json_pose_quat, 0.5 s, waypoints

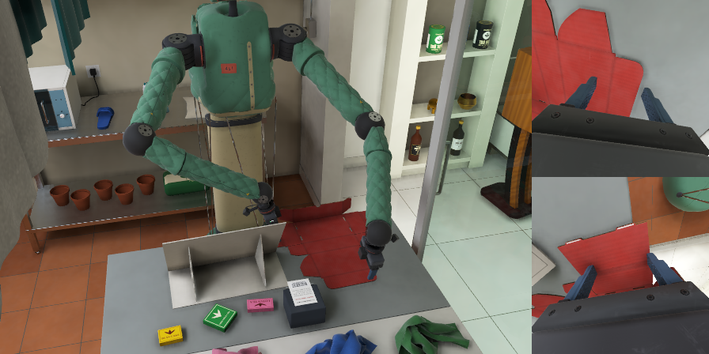R 629 50 797, 0 25 -97, -100 0 0, 89. L 940 322 835, -27 0 -96, 96 -1 -27, 80. Base. Camera 2221 -291 2138, -82 16 -55, 20 98 -2
{"right": {"position": [0.629, 0.050, 0.797], "rotation": [0.091, -0.703, 0.699, 0.091], "gripper": 0.089}, "left": {"position": [0.940, 0.322, 0.835], "rotation": [0.097, -0.704, -0.697, 0.099], "gripper": 0.080}, "base": [0.000, 0.000, 0.000]}

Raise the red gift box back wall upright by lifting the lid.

{"right": {"position": [0.642, 0.050, 0.787], "rotation": [0.088, -0.713, 0.689, 0.094], "gripper": 0.090}, "left": {"position": [0.944, 0.335, 0.824], "rotation": [0.095, -0.689, -0.711, 0.100]}}
